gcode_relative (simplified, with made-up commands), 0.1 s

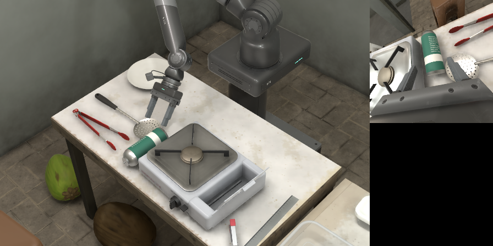R -30 -465 111, 14 -71 -69, -98 0 -19, 78. Camera 1117 -1360 1515, -53 47 -70, 70 71 -5

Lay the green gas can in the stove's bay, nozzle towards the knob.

G91 G1 X1.3 Y-1.3 Z-8.1
